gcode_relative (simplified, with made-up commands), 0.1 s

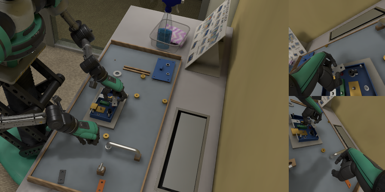R 453 -266 862, 0 1 -100, 82 58 1, 10, tips 15 29 125, 15 64 126, 6 43 74, -10 41 66, -22 40 59. L 462 2 812, 2 -7 -100, -95 -33 0, 9, tips 17 -30 106, 18 -64 107, 6 -44 64, -10 -41 58, -22 -41 52. Base. Camera 766 -883 1838, -13 68 -72, 96 27 8

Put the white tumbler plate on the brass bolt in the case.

T1 G91 G1 X0.0 Y0.0 Z0.0 A0.0 B0.0 C0.0 S10.2
T2 G91 G1 X-12.2 Y-13.1 Z0.6 A-0.3 B0.0 C-4.5 S0.0
